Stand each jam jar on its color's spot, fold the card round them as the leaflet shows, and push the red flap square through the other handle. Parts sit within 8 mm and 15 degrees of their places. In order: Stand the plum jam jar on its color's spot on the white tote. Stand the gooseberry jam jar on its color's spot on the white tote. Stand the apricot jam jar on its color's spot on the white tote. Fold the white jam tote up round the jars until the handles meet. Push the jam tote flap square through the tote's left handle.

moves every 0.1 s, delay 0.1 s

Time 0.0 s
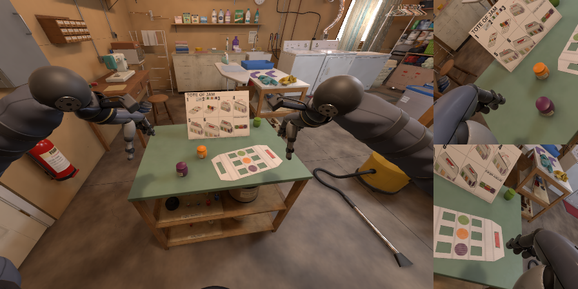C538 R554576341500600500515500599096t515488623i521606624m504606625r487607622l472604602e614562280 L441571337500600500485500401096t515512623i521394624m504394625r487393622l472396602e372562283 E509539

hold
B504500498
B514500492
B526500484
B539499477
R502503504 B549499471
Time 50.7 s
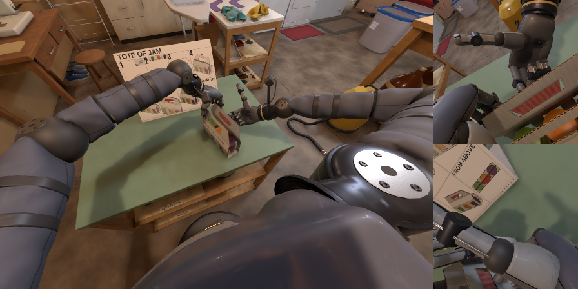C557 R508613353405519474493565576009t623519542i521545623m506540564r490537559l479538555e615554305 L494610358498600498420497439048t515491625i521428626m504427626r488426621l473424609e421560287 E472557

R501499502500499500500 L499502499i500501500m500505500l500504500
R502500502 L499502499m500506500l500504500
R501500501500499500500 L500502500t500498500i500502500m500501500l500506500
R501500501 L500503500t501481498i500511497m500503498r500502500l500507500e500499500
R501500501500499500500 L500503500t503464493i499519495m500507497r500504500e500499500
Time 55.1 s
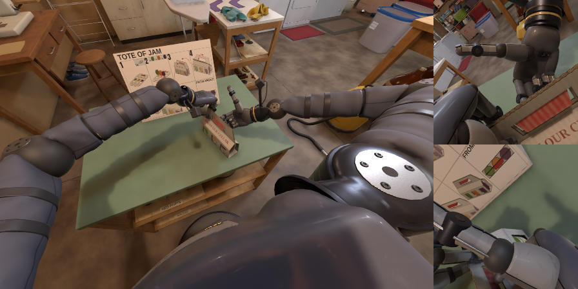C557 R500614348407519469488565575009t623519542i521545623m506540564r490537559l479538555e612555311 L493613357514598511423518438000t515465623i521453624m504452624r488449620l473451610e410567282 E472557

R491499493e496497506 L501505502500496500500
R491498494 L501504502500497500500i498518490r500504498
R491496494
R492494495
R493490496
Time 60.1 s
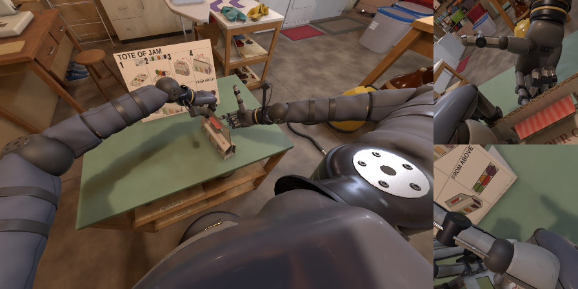C557 R503613351403519484500565576009t623519542i521545623m506540564r490537559l479538555e614555307 L493613357514598511421518441000t515465623i520453624m505451624r487449620l473451610e410566282 E472557

R510496506500499500500 Lt500498500i500501500m500501500r500501500
R513495508 Lt500501500i500499500m501499500r500499500l500499500
R515494509500498500500 Lt500502499i499497500m502497499r500497500l500497500
R515492510 L501502499t501502499i500496500m500496499r500496500l500496500
R517491511500498500500 Lt501506500i500489500m501489500r500492500l500492500
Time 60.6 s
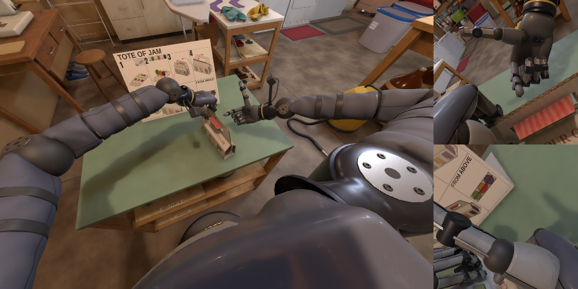C557 R511610355403519482499565576009t623519542i521545623m506540564r490537559l479538555e617554303 L493613357514598511422518440005t514469623i521450625m504448623r487446620l473449610e410566282 E472557

R518491511500498500500 L501499500500500500500t501515501i499479501m500482502r500488501l500477500
R519491511500498500500 L500492500499501502500t500521501i499477501m500480502r500479501l500478501
R519491512500498500500 L499484500497501505500t500517501i500477500m500481501r500482501l500477500
R518491511501498500500 L498478500495502507500t500508500m500486500r501487501l500485499
R515492510501498500500 L497475500494502508500t500501500r500491500
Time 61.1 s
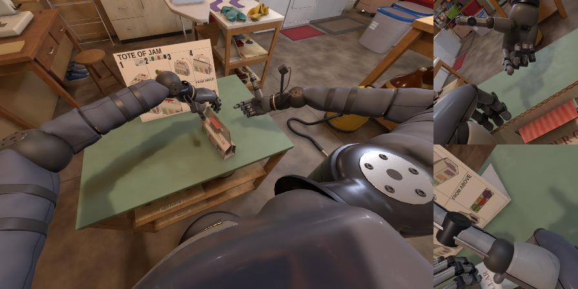C557 R521606361404519479496565576009t623519542i521545623m506540564r490537559l479538555e620553298 L492607357508599506420510441055t515490624i521419625m504421625r487422622l473418610e412561284 E472557

R509495506 L497474499494502508500r500495500
R503498502 L495473499495502507500
L488473499498502502500
R500500500 L480473498502501496500e480490492
L478478497504500494500
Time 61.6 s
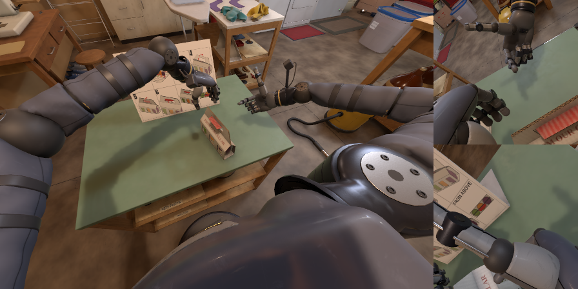C557 R523604363404519478495564576009t623519542i521545623m506540564r490537559l479538555e620553297 L488594356501600500417501444057t515490624i521417625m504417625r487417622l473415609e414553286 E472557

L483484497504500494500
L492491499
hold
L500500500500500500500
hold
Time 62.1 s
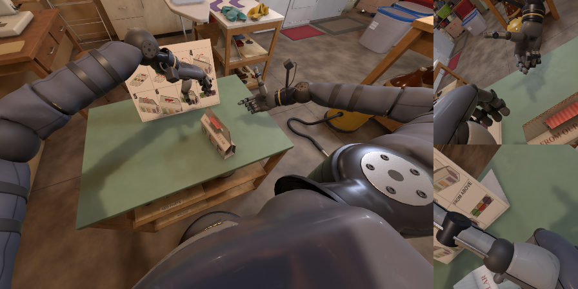C557 R523604363404519478495564576009t623519542i521545623m506540564r490537559l479538555e620553297 L482588355507600505418509444057t515490624i521417625m504417625r487417622l473415609e406552282 E472557

L499500500
hold
hold
hold
hold
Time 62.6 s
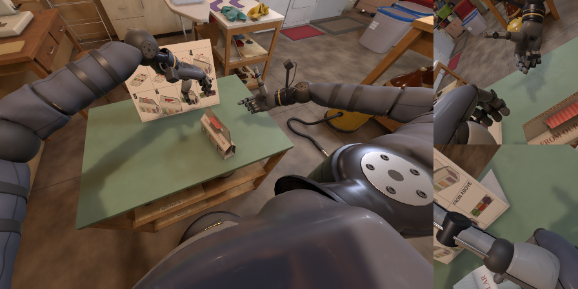C557 R523604363404519478495564576009t623519542i521545623m506540564r490537559l479538555e620553297 L482588355507600505418509444057t515490624i521417625m504417625r487417622l473415609e406552282 E472557

hold
hold
hold
hold
hold
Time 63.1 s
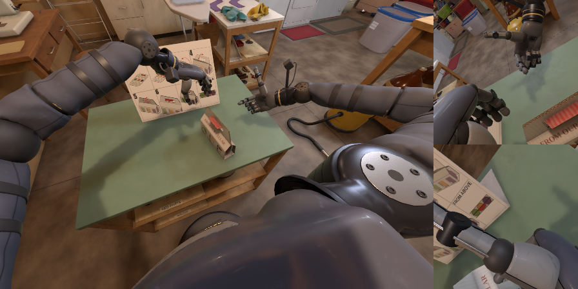C557 R523604363404519478495564576009t623519542i521545623m506540564r490537559l479538555e620553297 L482588355507600505418509444057t515490624i521417625m504417625r487417622l473415609e406552282 E472557

hold
hold
hold
hold
hold
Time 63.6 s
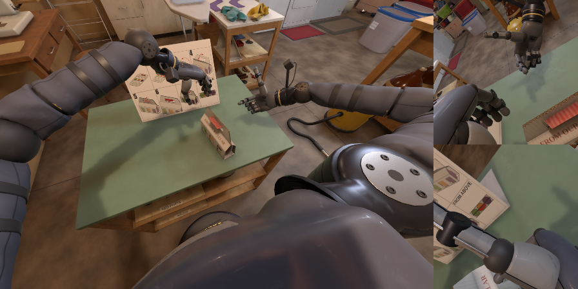C557 R523604363404519478495564576009t623519542i521545623m506540564r490537559l479538555e620553297 L482588355507600505418509444057t515490624i521417625m504417625r487417622l473415609e406552282 E472557

done
